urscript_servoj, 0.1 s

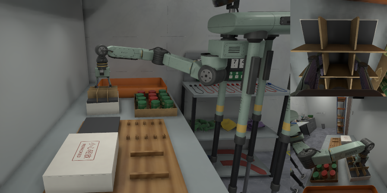R joints 51 100 -87 68 -80 96 -78, 827 -170 93, 1 3 -100, -100 -10 -1, 59. Torso joints 584. Base. Camera 620 1063 440, -4 -95 -30, -100 4 -1
servoj([0.8948, 1.7533, -1.5111, 1.1900, -1.3915, 1.6773, -1.3547])
rq_move(130)
set_torso([0.584])
set_base([0.000, 0.000, 0.0000])

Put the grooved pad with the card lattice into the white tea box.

servoj([0.8912, 1.7604, -1.5242, 1.2079, -1.4085, 1.6738, -1.3375])
rq_move(147)
